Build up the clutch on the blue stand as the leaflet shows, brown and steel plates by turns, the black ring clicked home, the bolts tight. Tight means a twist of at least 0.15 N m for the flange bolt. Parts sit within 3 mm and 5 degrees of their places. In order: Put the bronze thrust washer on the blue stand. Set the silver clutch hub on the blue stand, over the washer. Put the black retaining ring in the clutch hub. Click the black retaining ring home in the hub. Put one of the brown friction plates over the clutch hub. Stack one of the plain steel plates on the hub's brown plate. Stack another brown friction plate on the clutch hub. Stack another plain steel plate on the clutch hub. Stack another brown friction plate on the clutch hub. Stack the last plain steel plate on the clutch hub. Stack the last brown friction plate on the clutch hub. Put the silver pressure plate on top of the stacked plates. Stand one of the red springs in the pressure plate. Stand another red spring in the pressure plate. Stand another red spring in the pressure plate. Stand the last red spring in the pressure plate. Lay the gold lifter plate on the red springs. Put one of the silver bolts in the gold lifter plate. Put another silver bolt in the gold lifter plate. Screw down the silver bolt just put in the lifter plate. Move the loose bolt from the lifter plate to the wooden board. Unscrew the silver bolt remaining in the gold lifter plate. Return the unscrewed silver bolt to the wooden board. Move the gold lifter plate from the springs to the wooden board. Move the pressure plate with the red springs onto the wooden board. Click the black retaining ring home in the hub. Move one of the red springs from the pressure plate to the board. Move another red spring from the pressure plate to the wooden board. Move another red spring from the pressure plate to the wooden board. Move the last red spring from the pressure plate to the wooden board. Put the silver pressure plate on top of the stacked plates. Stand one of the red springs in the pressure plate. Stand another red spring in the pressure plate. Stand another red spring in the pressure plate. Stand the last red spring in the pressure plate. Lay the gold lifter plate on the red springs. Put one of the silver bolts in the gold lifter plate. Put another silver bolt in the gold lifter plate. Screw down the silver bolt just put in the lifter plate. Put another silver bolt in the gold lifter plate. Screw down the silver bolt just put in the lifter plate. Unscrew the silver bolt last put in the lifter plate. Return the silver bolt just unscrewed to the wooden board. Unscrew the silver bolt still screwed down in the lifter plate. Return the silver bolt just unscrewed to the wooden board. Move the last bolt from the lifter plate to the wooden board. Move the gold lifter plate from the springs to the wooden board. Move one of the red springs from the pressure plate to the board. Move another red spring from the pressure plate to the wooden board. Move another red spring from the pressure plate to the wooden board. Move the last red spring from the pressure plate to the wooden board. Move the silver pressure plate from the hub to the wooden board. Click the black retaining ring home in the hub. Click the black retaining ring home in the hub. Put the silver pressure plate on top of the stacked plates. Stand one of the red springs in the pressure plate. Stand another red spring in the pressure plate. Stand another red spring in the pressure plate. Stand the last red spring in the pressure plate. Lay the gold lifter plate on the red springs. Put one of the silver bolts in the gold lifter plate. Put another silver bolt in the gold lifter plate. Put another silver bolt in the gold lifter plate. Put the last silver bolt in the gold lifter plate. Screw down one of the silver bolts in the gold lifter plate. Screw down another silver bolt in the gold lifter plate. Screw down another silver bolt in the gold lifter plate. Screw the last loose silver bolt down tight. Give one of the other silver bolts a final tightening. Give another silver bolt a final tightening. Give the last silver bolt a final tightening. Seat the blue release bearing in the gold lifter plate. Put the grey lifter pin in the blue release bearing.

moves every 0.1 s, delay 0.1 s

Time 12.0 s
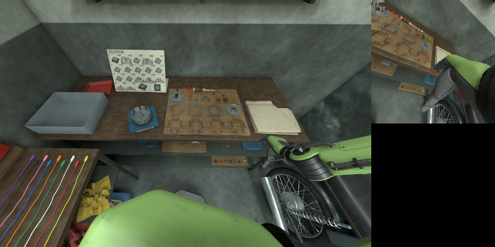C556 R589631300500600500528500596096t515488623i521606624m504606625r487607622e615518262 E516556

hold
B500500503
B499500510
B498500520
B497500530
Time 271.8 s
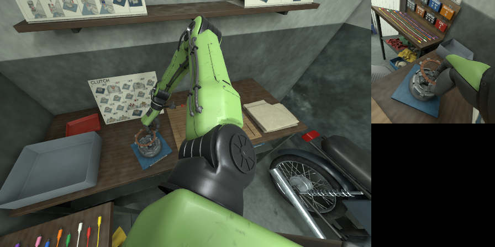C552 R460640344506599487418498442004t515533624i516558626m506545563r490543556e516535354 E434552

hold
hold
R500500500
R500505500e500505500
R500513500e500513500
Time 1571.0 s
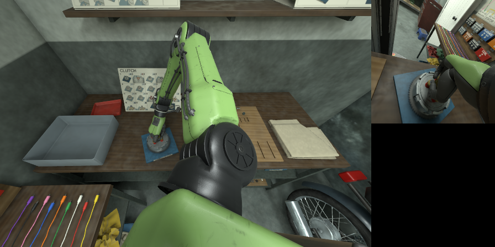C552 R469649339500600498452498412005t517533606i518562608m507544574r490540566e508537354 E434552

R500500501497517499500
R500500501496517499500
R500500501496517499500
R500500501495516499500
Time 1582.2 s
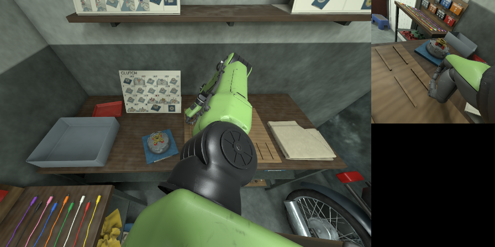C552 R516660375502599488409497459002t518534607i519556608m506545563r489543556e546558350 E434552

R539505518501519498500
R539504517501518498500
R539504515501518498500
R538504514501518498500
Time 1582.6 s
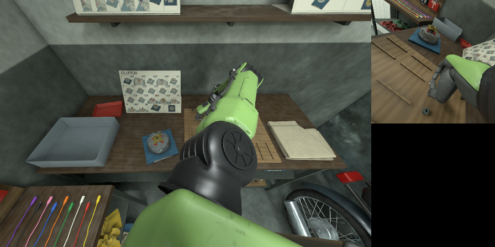C552 R533662383502599489401500486002t518534607i519556608m506545563r489543556e556563345 E434552

R536505512501518497500
R532506510502517498500
R528506508502516498500
R521506505501512498500
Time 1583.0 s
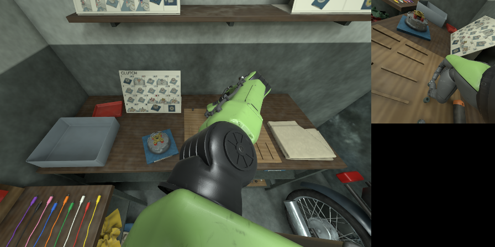C552 R549664388502600490401503513002t518534607i519556608m506545563r489543556e563569340 E434552

R513505503501508499500
R508504502501505500500
R505502502501503499500
R502501501
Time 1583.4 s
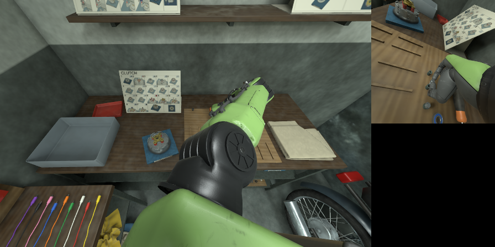C552 R556666389502600491404504527002t518534607i519556608m506545563r489543556e565572337 E434552

hold
R500500499500500500500
hold
R500500500
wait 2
R499500500
hold
R499499500
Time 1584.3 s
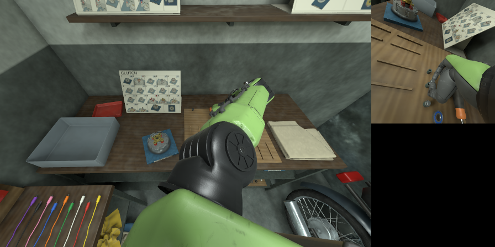C552 R556667390503600492404505528002t518534607i519556608m506545563r489543556e566572337 E434552

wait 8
R500501500
hold
R500502500e500504500
R500503500e500505500
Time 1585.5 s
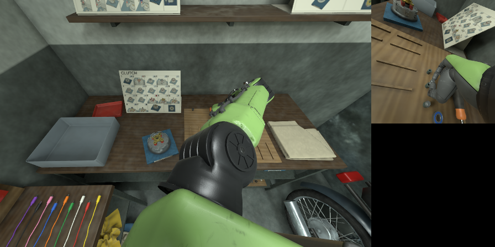C552 R556667390503600492404505528002t518534607i519556608m506545563r489543556e566572337 E434552

R500504500e500505500
R500504500e500505500
R500504499e500505500
R500504500e500505500
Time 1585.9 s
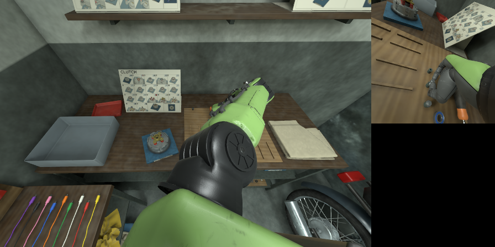C552 R556666390502600492404505528002t518534607i519556608m506545563r489543556e565572337 E434552

R500504500e500505500
R500504500e500505500
R499503500e500504500
R499503499e500503500
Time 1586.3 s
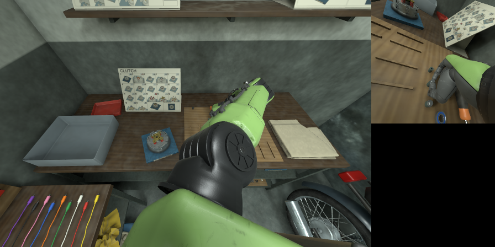C552 R556666390502600492404505528002t518534607i519556608m506545563r489543556e565571337 E434552

R500502499e500503500
hold
R500501500
hold
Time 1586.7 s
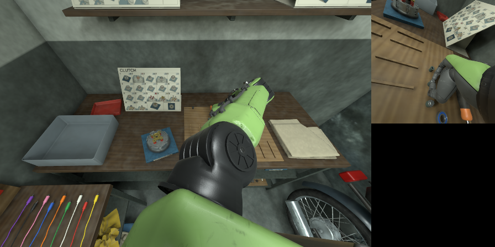C552 R556666390502600492404505528002t518534607i519556608m506545563r489543556e565571337 E434552

hold
hold
Rt500502499i500497499
Rt501500500i500499500
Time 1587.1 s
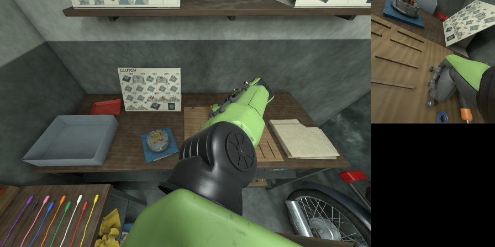C552 R556667390503600492404505528002t518534607i519556608m506545563r489543556e566572337 E434552

Rt500498500i500502500
Rt500497501i500503500
Rt500496500i500505499
Rt499495500i499508500m500499503r500499502
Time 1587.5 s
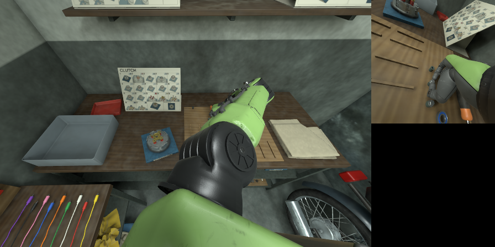C552 R556667390503600492404505528005t518531607i518558608m506545563r489543556e566572337 E434552

Rt500498499m500499507r500499505
Ri499504500m500498508
Rm500499507r501499506
Rm500500505r501499505
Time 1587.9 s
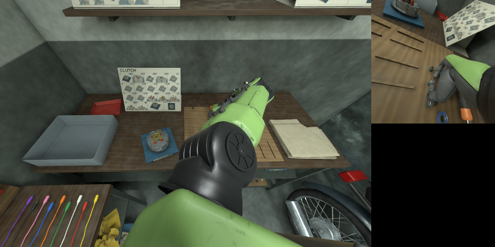C552 R556667390503600492404505528011t518529606i517565608m506543570r489542560e566572337 E434552

Rr501499505
hold
hold
hold
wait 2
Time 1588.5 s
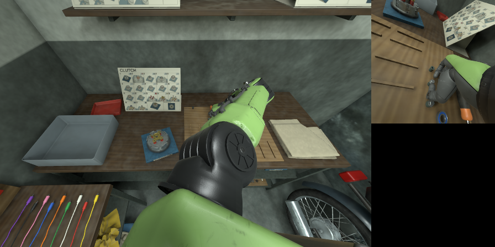C552 R556667390503600492404505528011t518529606i517566608m506543574r490540566e566572337 E434552

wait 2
R500494500499499501500
R499489500498497501500i500499499
R498488500499493501500t499501500i500499500
R495490499500490501500t500501500
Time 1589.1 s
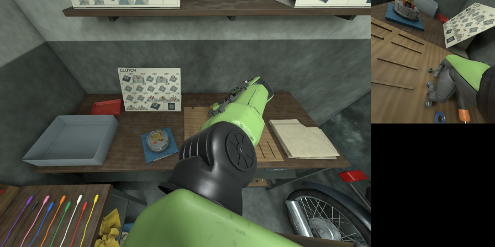C552 R556664390502600490403504525010t518529606i517565608m506543574r490540566e565571338 E434552

R486491497500486501500i500499500
R475492495499484501500
R466493494499483502500
R460494492499482502500
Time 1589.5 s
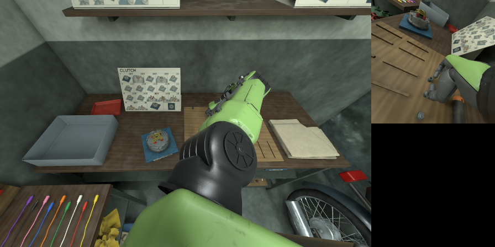C552 R548660389502600491400502504009t518530606i518564608m506543574r490540566e562568341 E434552

R456494491499482502500
R454494489498482503500
R453494487498483503500
R451493486499483502500
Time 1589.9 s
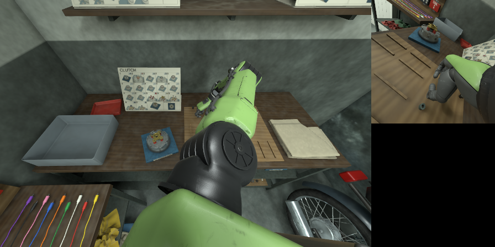C552 R529657384501599489403498477009t518530606i518564608m506543574r490540566e554562346 E434552

R451492485500483502500
R452490484500484502500
R453489482500484502500
R454488481500484503500
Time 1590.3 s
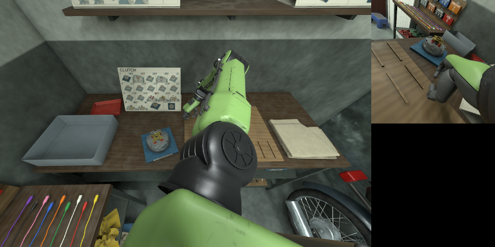C552 R508654378502599489412496453009t518530606i518564608m506543574r490540566e542556352 E434552

R454487480499485503500
R455486479499485502500
R457485478500485502500
R458483477501485502500
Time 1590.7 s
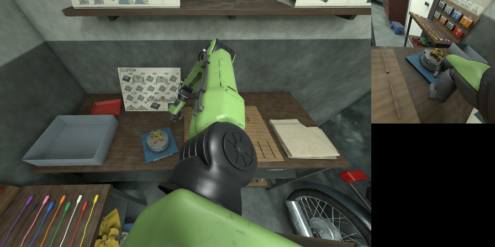C552 R488649369501599488425493434009t518530606i518564608m506543574r490540566e529548355 E434552

R459480475501485502500
R461479473501485502500
R463478473501485502500
R465476473501486502500
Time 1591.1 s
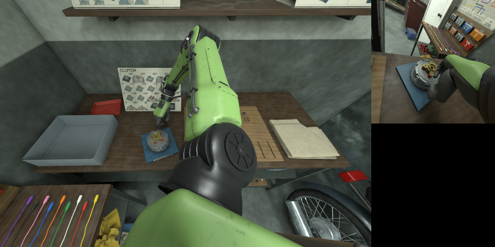C552 R471641358501600491443493418009t518530606i518564608m506543574r490540566e516540355 E434552

R469477474501487501500
R475479476501489501500
R482483481501492501500
R488488487501494501500
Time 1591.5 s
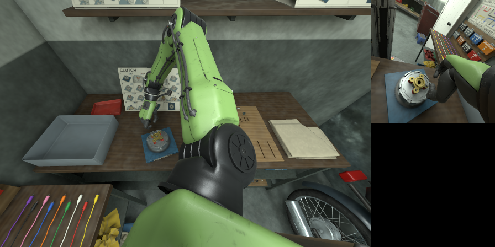C552 R458631348502600493459495409009t518530606i518564608m506543574r490540566e504530352 E434552

R493492492500496501500
R496495495500498501500
hold
hold
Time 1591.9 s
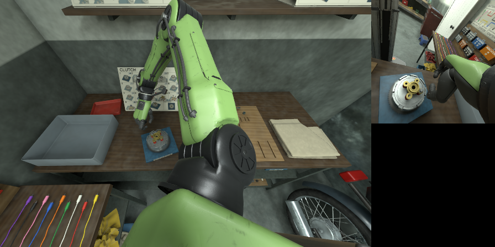C552 R455628345501600494463495407009t518530606i518564608m506543574r490540566e501526350 E434552

hold
R501502500
R500508500e499507500
R500517500e499516500
R500524500e499522500
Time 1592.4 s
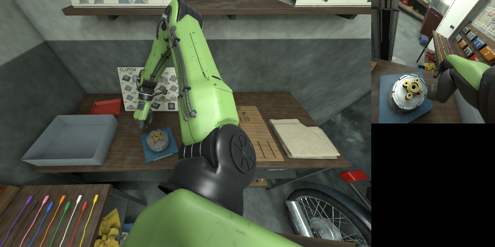C552 R455628345501600495463495407009t518530606i518564608m506543574r490540566e501526351 E434552

R499526500e499523500
R499525500e499523500
R499521499e499521500
R499514499e500517500
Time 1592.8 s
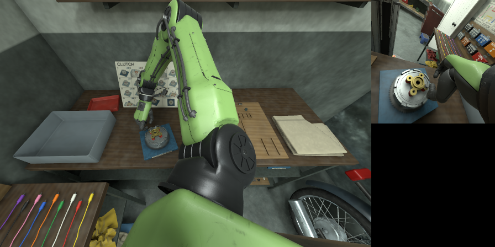C552 R455629345501600495463496407009t518530606i518564608m506543574r490540566e501526351 E434552

hold
hold
hold
hold
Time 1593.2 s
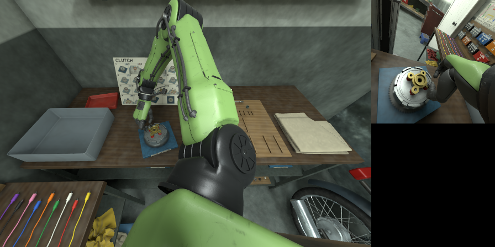C552 R455628344501600494463495407009t518530606i518564608m506543574r490540566e501526350 E434552

hold
hold
hold
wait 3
R500505500502499500500t500501499i500498499
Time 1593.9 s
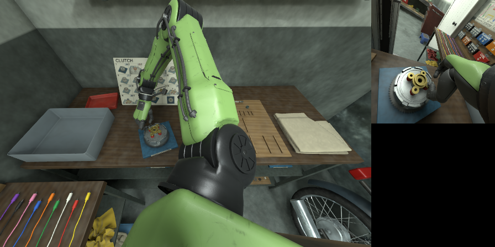C552 R455628344501600494463495407009t518530606i518564608m506543574r490540566e501526351 E434552

R500510499503499500500t500504499i501496499m500500498r500500498
R500510499503500500500t500501500i500499500m500500501r499500500
R500508499503500501500t500503499i500497499m500500499r500500498
Rt500499501i500501501m500500501r500500501
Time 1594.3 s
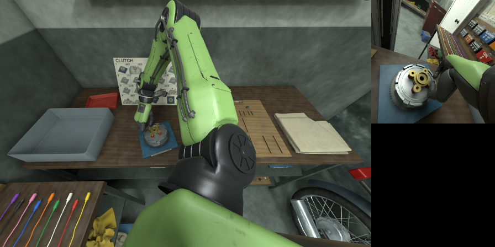C552 R455631344501600498464499407006t518532606i518562607m506543573r490540565e500527351 E434552

R500501500m500500501
hold
hold
hold
R500500500500505499500t500502499i500498499
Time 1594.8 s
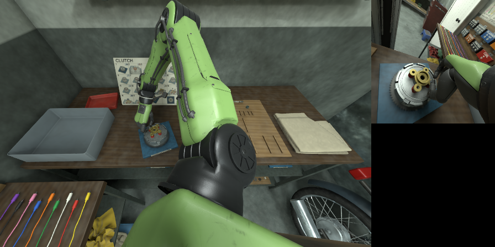C552 R455632344500600499464499407007t518531606i518563608m506543574r490540566e499527351 E434552

R500500500499510499500t500504498i500496498m500500498r500500498
R500500500499512500500t500502499i500498499m500501500r500499500
R500500500498511500500t500504499i500497499m500500498r500500498
R500499500499507500500t500499501i500501501m500500501r500500501
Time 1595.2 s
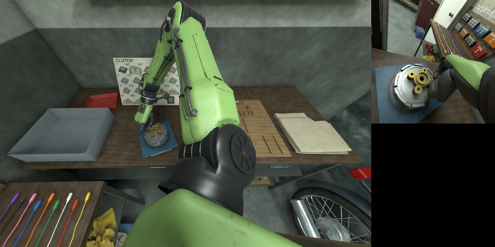C552 R455632345501600498451499413003t518534605i518560607m506544573r490540565e503527351 E434552

hold
hold
Rt500503501i500496501
Ri500495500
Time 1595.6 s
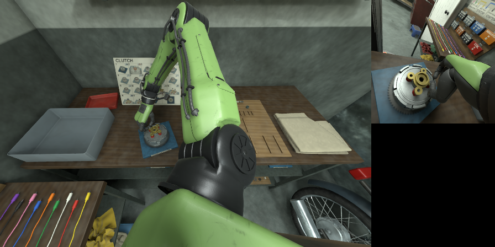C552 R455632345500600497448498415004t518533606i518561608m506543574r490540566e505528352 E434552

Rt500504500
R500500500t500501500i501495500
Rt500497500i501495500
Rt500499499i500498499
Rt500504497i500496497m500500498r500500498
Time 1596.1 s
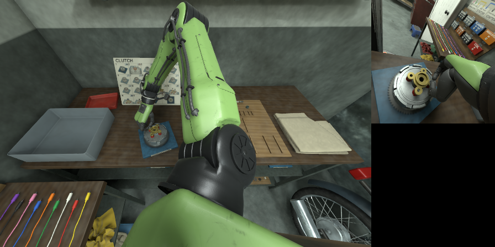C552 R455632345500600497448498415000t518535607i519556609m507543574r490540566e505528352 E434552

Rt501507496i501495495m500500497r500500497
Rm500500497
Rt501508497i502492496m500500497r500500497
R500500500500499500500m500500497r500500497
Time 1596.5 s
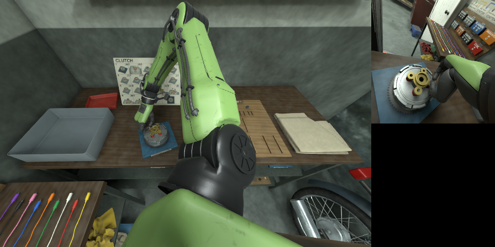C552 R455632345500600497448498415000t518535606i519556608m507543571r490540563e505528352 E434552

R501500499501494500500m500500497
R501500499501488500500m500500497r500500497
R501501499502485500500
R500501499501484500500m500500497r500501497
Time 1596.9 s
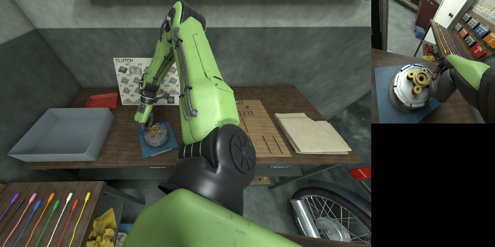C552 R455632345501600498456499410000t518536607i520556608m507544568r490540560e502527351 E434552

R501501499501485500500
R501501500500485500500m500500497r500501498
R501501500499484500500
R501501500499484500500
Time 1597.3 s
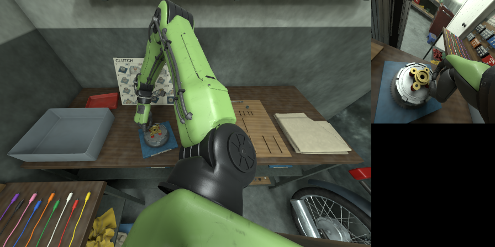C552 R455632344501600500477500403000t519535607i520556609m507544565r490541557e494526349 E434552

R501501500498485500500t499508495m500501499r500501499
R501501500498485500500
R501501500497485500500
R500501500497486501500t500506497i500493496
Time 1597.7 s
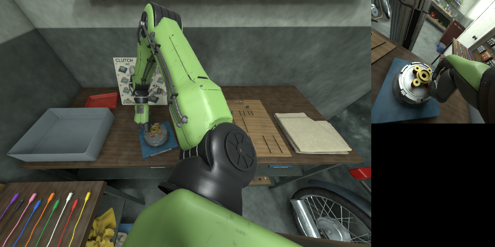C552 R455632344501600497500497400000t519535607i520556609m507544563r490542556e487527347 E434552

R500501500498491501500t500502499i500498499
Rt500499500i500501500
Rt500497500i500502500
Rt500495502i500504500
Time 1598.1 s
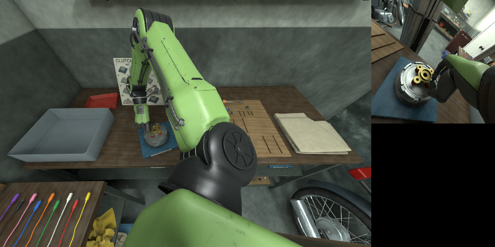C552 R455632344500600495513495401000t518535606i520556609m507544563r490543556e482529346 E434552

Rt500497500
Rt500500499i500504500m500499505r500498504
Rt500501499i499502499m500500506r500499505
Rm500500506r500500507
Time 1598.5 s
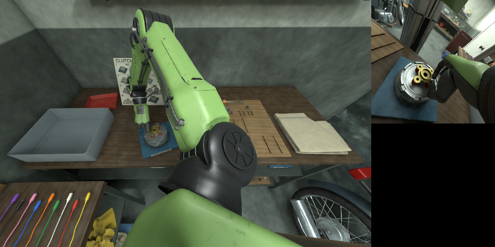C552 R455632344500600495513495401006t518531607i520560609m507544564r490542556e483529346 E434552

Ri499500499m500500506r500499506
Rt499500500i499500500m500499505r500499505
hold
Rm500500502
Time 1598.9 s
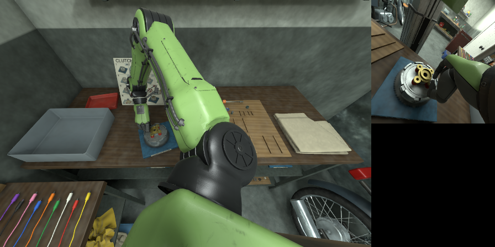C552 R455632344500600495513495401005t518532606i518561608m507543572r490540564e483529346 E434552

R500500500500501500500
R500500500501506499500
R499499500503511499500
R499499500503514500500
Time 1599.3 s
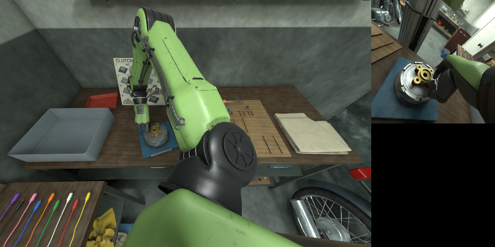C552 R455632344501600496507496400005t517532606i518561608m507543574r490540566e484528346 E434552

R500500500502515500500
R500500501502515500500
R499500501502515500500
R500499500501515500500
